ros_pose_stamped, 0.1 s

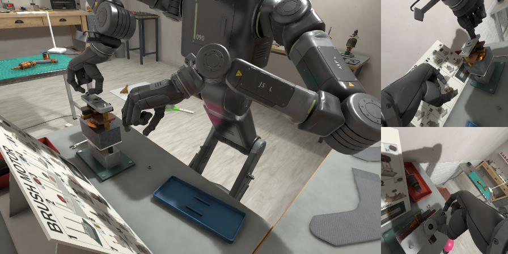R 444 -120 1026, 0 0 -100, 42 -91 0, 7, tips 18 31 106, 20 59 108, 7 45 63, -10 42 56, -22 42 51. L 438 105 1017, 25 -18 -95, -78 55 -31, 15, tips 15 -26 124, 15 -68 125, 7 -44 74, -10 -40 66, -21 -39 60. Base. Camera 694 490 1303, -64 -56 -52, -69 72 6
right_pose: {position: {x: 0.4444, y: -0.1195, z: 1.0264}, orientation: {x: -0.977, y: -0.214, z: 0.000, w: 0.001}}
right_gripper: {position: 0.0066}
right_thumb: {thumb_x: 0.0179, thumb_y: 0.0305, thumb_z: 0.1060}
right_index: {index_x: 0.0196, index_y: 0.0589, index_z: 0.1081}
right_middle: {middle_x: 0.0068, middle_y: 0.0452, middle_z: 0.0631}
right_ring: {ring_x: -0.0104, ring_y: 0.0425, ring_z: 0.0560}
right_little: {little_x: -0.0221, little_y: 0.0420, little_z: 0.0507}
left_pose: {position: {x: 0.4382, y: 0.1045, z: 1.0165}, orientation: {x: -0.453, y: 0.878, z: -0.138, w: 0.072}}
left_gripper: {position: 0.0148}
left_thumb: {thumb_x: 0.0147, thumb_y: -0.0260, thumb_z: 0.1241}
left_index: {index_x: 0.0148, index_y: -0.0678, index_z: 0.1251}
left_middle: {middle_x: 0.0066, middle_y: -0.0437, middle_z: 0.0742}
left_ring: {ring_x: -0.0099, ring_y: -0.0398, ring_z: 0.0663}
left_little: {little_x: -0.0210, little_y: -0.0389, little_z: 0.0599}
base: {forward: 0.0000, left: 0.0000, turn_left: 0.000}

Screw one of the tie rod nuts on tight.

right_pose: {position: {x: 0.4459, y: -0.1209, z: 1.0266}, orientation: {x: -0.896, y: -0.443, z: 0.001, w: 0.001}}
right_gripper: {position: 0.0078}
right_thumb: {thumb_x: 0.0179, thumb_y: 0.0303, thumb_z: 0.1060}
right_index: {index_x: 0.0186, index_y: 0.0635, index_z: 0.1081}
right_middle: {middle_x: 0.0063, middle_y: 0.0446, middle_z: 0.0695}
right_ring: {ring_x: -0.0104, ring_y: 0.0409, ring_z: 0.0617}
right_little: {little_x: -0.0216, little_y: 0.0403, little_z: 0.0555}
left_pose: {position: {x: 0.4380, y: 0.1041, z: 1.0168}, orientation: {x: -0.453, y: 0.878, z: -0.137, w: 0.073}}
left_thumb: {thumb_x: 0.0149, thumb_y: -0.0263, thumb_z: 0.1241}
left_index: {index_x: 0.0152, index_y: -0.0667, index_z: 0.1251}
left_middle: {middle_x: 0.0065, middle_y: -0.0439, middle_z: 0.0744}
left_ring: {ring_x: -0.0100, ring_y: -0.0398, ring_z: 0.0663}
left_little: {little_x: -0.0214, little_y: -0.0394, little_z: 0.0591}
